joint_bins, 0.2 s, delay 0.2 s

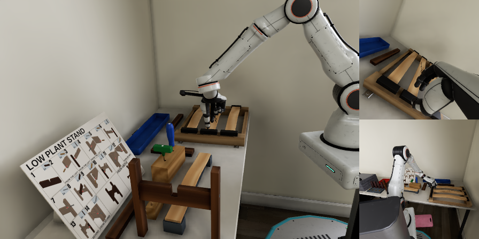R joints 25 28 108 -76 67 108, 491 -385 110, -3 -15 -99, -38 -91 15, 33, tips 21 41 176, 34 95 178, 9 94 177, -14 57 94, -30 56 84. Torso joints 473. Camera 761 832 614, -10 -93 -36, -99 12 -5

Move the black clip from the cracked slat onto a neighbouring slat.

128 134 126 128 127 130 68 128 128 128 128 128 128 128 128 128 128 128 128 128 128 128 128
